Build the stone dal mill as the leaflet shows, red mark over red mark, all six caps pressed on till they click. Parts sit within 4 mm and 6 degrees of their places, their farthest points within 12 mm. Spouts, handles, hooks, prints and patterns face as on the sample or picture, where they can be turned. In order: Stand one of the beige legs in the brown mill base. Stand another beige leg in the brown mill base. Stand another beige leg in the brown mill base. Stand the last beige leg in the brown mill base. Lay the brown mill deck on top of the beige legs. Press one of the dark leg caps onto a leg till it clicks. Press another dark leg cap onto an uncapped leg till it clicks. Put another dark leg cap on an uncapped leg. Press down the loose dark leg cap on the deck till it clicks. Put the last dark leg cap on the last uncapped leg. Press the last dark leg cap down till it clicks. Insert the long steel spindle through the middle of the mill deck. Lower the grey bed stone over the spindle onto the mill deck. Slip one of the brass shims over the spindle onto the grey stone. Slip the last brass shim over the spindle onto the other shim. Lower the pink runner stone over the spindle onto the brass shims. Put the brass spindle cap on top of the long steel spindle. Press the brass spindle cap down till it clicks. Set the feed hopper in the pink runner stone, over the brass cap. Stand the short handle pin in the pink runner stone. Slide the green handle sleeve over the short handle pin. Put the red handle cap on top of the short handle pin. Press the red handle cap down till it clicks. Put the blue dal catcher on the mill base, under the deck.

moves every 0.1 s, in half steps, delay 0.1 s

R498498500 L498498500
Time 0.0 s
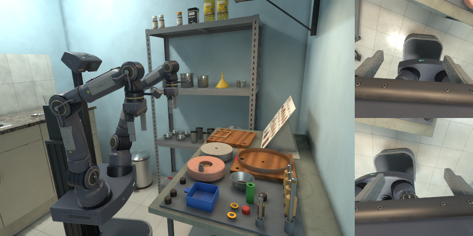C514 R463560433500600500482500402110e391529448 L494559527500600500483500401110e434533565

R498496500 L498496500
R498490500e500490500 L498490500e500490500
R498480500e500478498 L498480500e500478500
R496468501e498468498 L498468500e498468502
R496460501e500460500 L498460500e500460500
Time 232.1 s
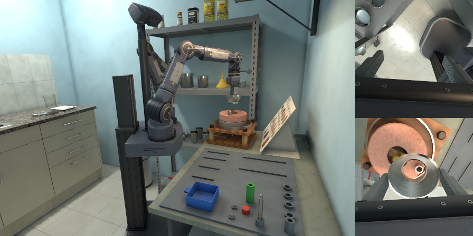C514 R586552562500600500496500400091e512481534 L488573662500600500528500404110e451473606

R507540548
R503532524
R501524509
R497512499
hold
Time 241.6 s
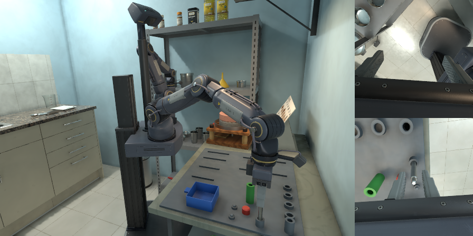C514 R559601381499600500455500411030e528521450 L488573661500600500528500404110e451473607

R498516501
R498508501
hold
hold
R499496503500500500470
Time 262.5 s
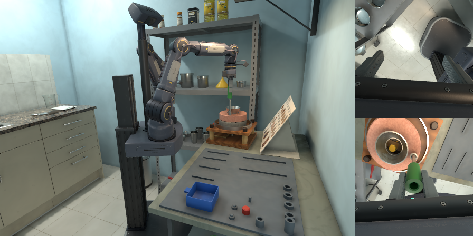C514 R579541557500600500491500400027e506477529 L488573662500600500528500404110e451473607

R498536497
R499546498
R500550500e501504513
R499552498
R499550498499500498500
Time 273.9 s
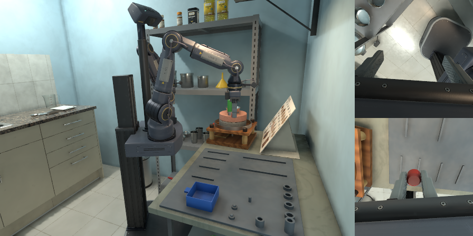C514 R570562497500600500478500402025e498471505 L488573662500600500528500404110e451473607

R513452603502494499500
R513452603502494499500
R515452605500492500500
R515452602500494500500
R516450604500494500500e514510555
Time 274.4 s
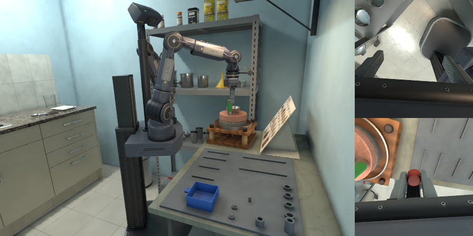C514 R574549524500600499484500401025e498472514 L488573662500600500528500404110e451473607

R515452602502494499500e517514556
R515454602502492499500e520516554
R514464588
R511476573500496500500
R507496545501496502500
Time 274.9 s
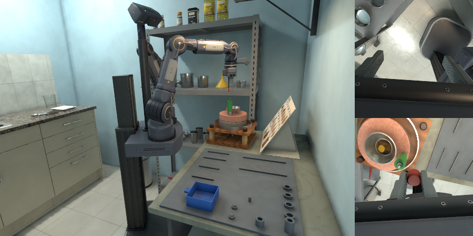C514 R578538550500600500489500401025e503475528 L488573662500600500528500404110e451473607

R501508523
R499508506
hold
R499500498
hold
hold
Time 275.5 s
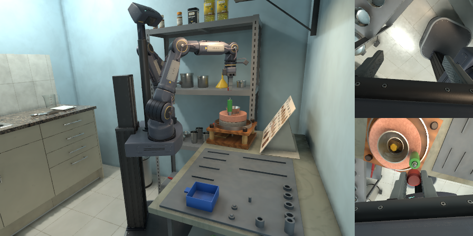C514 R579538557500600500491500400025e505477532 L488573662500600500528500404110e451473607

hold
R498500497
R497500495
R497500495
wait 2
R499508498
R499518498
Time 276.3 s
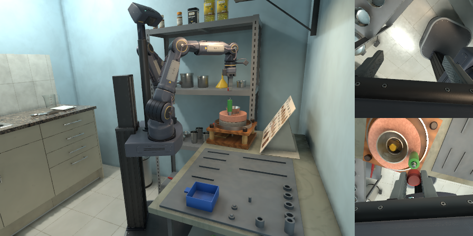C514 R579539556500600500491500400025e505477531 L488573662500600500528500404110e451473607

R499530498499500498500
R499534498
R497532499
R497526499
R499518498502500499500
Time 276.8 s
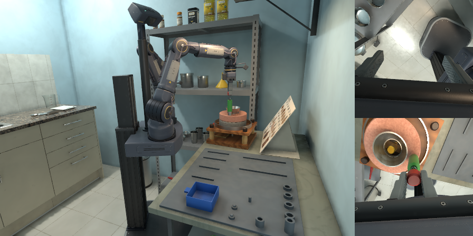C514 R579546556500600499491499400025e505477532 L488573662500600500528500404110e451473607

R499514498
R498514497
R498514497
R498514497
R497512495
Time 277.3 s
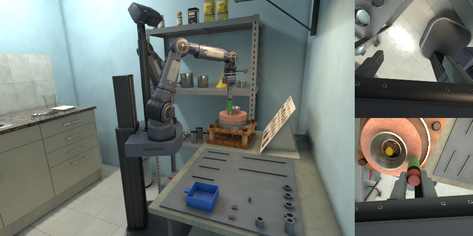C514 R579550556501600500491500400025e505477532 L488573662500600500528500404110e451473607

R497508495
hold
hold
R499502498500500500510
R499502498500500500508
hold
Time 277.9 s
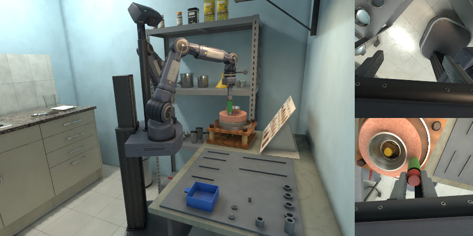C514 R579552556501600500491500400025e505477532 L488573662500600500528500404110e451473607

hold
R499496498
R499492498
R499486498
R499478498
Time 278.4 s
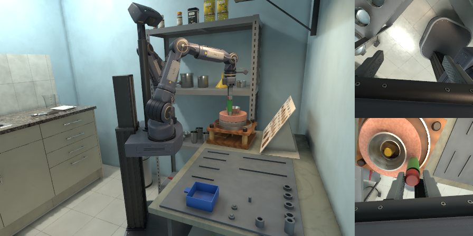C514 R579551556501600500491500400033e505477532 L488573662500600500528500404110e451473607

R496472498
R497474499
R498482501
R498490501
hold
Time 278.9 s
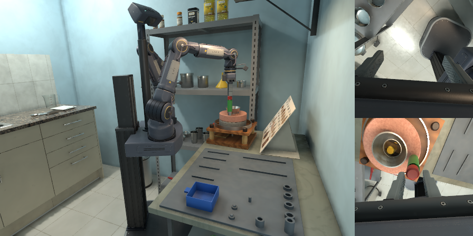C514 R579546556501600500491500400033e505477531 L488573662500600500528500404110e451473607

hold
R497500499500500500467
hold
hold
R499498498
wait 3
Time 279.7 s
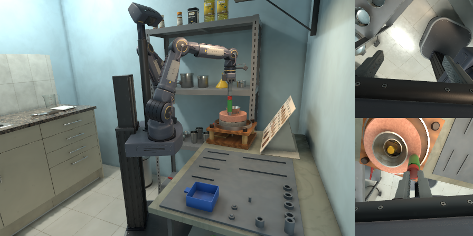C514 R579546556501600500491500400006e505477531 L488573662500600500528500404110e451473607

hold
hold
R499502498
R498504497
R498506497
R498506497
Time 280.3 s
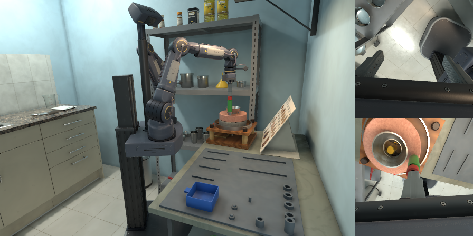C514 R579547556500600500491500400000e505477531 L488573662500600500528500404110e451473607

R495512496
R495518496e498502508
R495526496
R498536497
R498538497
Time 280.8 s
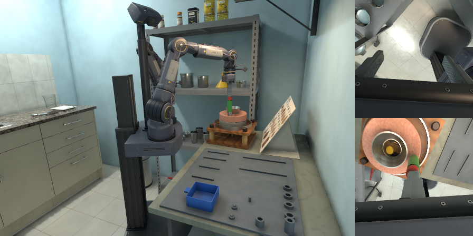C514 R578548556502600501491501400000e504477532 L487573662500600500528500404110e451473607

hold
hold
hold
R501528497
R501518497
R501508497
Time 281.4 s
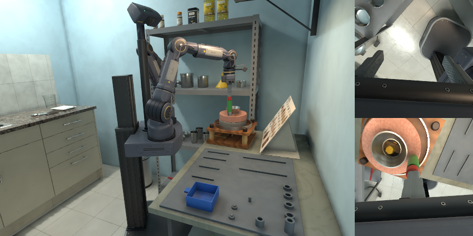C514 R578548556502600501491501400000e504477532 L487573662500600500528500404110e451473607

R501500497
R498490497
R497478495
R491462487500502500500
R484452472
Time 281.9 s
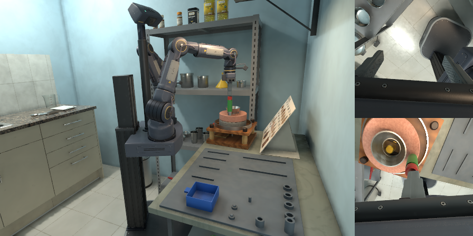C514 R578545555501600500491500400000e504477531 L488573662500600500529500404110e451473606

R470458446501504497500
R458478423500506496540
R448498407498506494540
R447512406498506494540
R448520403500506496540e442484423
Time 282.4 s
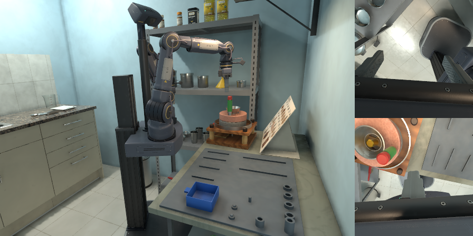C514 R569539538504600499487500401000e494471519 L488573662500600500528500404110e451473607

R450524406500506496540
R450528406498506497529
R450532406498508497500
R450536406498508497500
R449540409498506494500
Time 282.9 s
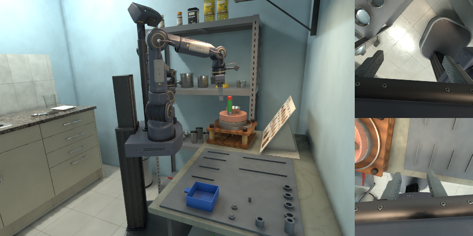C514 R556546514508600499481500402046e480469495 L488573662500600500528500404110e451473607

R450544411498506494500
R451546412498506497500
R453546411498506497500
R454546413498506497500e448570403
R452548414497508495500e439570423
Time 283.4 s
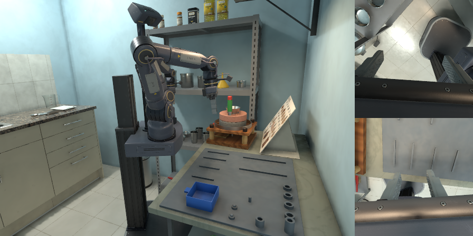C514 R544558491512599497476500403046e469483462 L488573662500600500528500404110e451473607

R453550416497508495500e433566443
R452552414498506497500e428562458
R453552416498506497500e426560469
R454552418498506497500
R454552418498506497500
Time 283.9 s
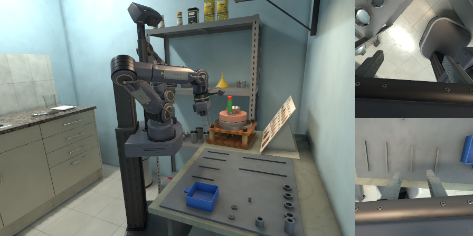C514 R532571469516599495470500405046e452500447 L488573662500600500528500404110e451473607

R454552418498506497500e428552499
R456550416497506495500e432554501
R456550416497506495500e435552506
R455550415498508497500e441548512
R455550415498508497500e446548513
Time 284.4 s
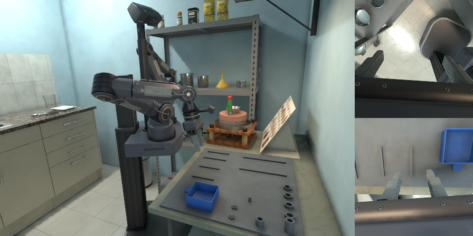C514 R520585447520598493465500406046e433514446 L488573662500600500528500404110e451472607

R454548413498506497500e452546514
R455546415497506495500e456544514
R454544418495506496500e463544512
R462542429496506498500
R470542446499504498500
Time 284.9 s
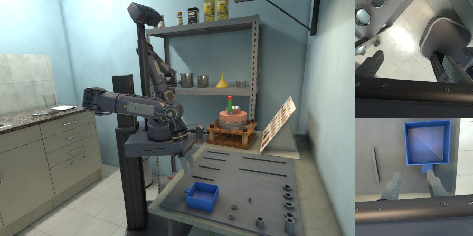C514 R508597425523597490460500408046e421527449 L488573662500600500528500404110e451472607

R484534468499502498500
R493524485
R501512497
hold
R501498502
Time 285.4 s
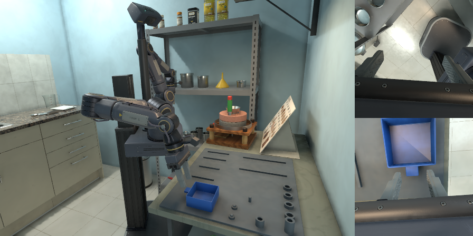C514 R505604419524597490459500409046e418532449 L488573661500600500528500404110e451472607

hold
R501500502
R502506503500502500500
R505514504
R505528504498502501500
R505538504498502501500
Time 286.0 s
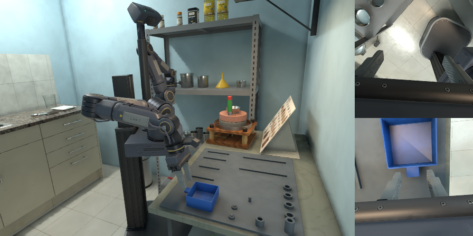C514 R506606419524597489458500409046e419533449 L488573662500600500528500404110e451472607

R502538503e504526491
R501532502
R499524503
R501516502
hold
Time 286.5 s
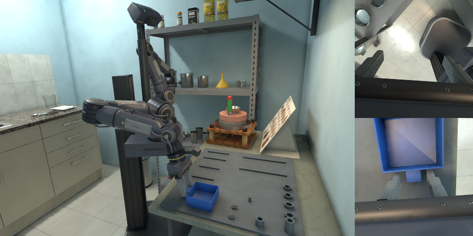C514 R506615419523597488457499410046e420538447 L487573661500600500528500404110e451473607

hold
hold
R501498502500500500460
R501498502500500500460
R500500500500500500460
R500500500500500500460
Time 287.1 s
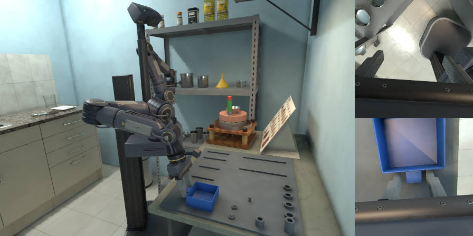C514 R506615420523597488457499410037e420538447 L488573661500600500528500404110e451473607

R501500502500500500470
hold
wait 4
Re504482500
Re514448500
Re529422501
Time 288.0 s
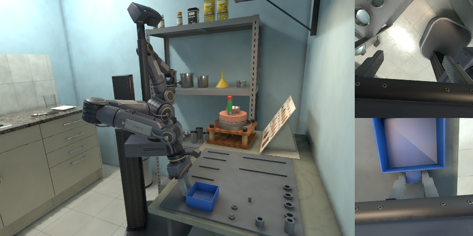C514 R506615419523597488457500410027e420537446 L487573662501600500528500404110e451473607

Re537416502
Re543416504
Re548422505
Re551428505
Re551436505
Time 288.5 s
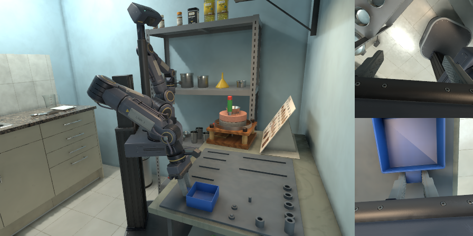C514 R506615419523597489457500410027e430517447 L487573662500600500528500404110e451473607

Re554440506
Re554446506
Re552452507
R499492503e537464510
R501482502e514476515
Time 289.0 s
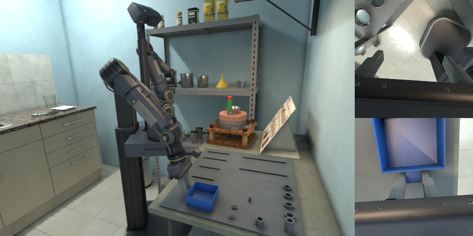C514 R506615419523597488457500410027e443503449 L488573662500600500528500404110e451472607

R513456509e506470525
R530428517
R551414532
R568420544
R578428552
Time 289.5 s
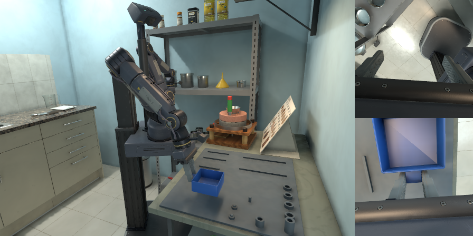C514 R513601424523597488457499410027e447493456 L488573662500600500528500404110e451472607

R583432556502502499500
R582434557
R580434558
R575434561
R573434562499502498500
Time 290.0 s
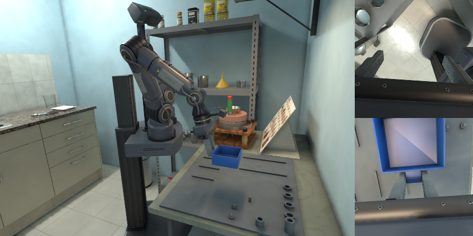C514 R534583438523597488456500410027e460482465 L488573662500600500528500404110e451473607

R574434567e531482526
R570436569
R568434573
R563436576
R558436579500502500500
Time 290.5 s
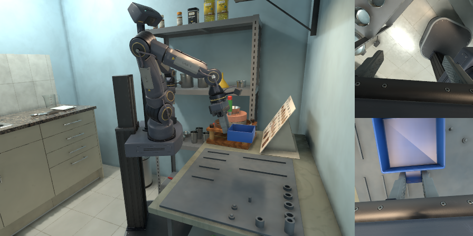C514 R552567456523597488455499411027e468476473 L488573662500600500528500404110e451473607

R555436583
R550438589
R544442591
R539444594
R535446599502502499500
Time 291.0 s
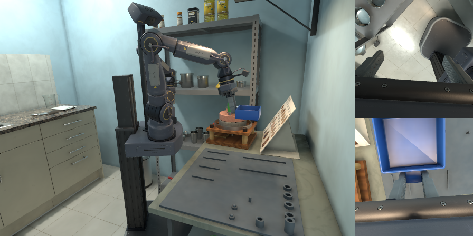C514 R566551479522597487454499411027e476473481 L488573662500600500528500404110e451473607

R528450603
R520452606e522490553
R511456610
R504460611499502498500
R497466614
